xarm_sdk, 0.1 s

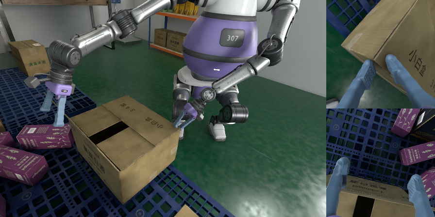R 564 -699 569, 31 -29 -90, -68 -73 0, 100. L 371 -232 389, 22 -59 -77, 27 -73 63, 20. Camera 1036 -357 936, -83 5 -56, 1 100 7
right.set_servo_cartesian([564.0, -699.3, 568.7, -179.9, -25.4, -43.2])
right.set_gripper_position(850)
left.set_servo_cartesian([371.3, -231.7, 388.6, 140.8, 0.1, 20.0])
left.set_gripper_position(169)

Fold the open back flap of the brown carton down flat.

right.set_servo_cartesian([562.8, -697.7, 541.7, -179.9, -25.4, -43.2])
left.set_servo_cartesian([371.9, -231.6, 386.9, 140.9, 0.0, 20.1])
left.set_gripper_position(168)
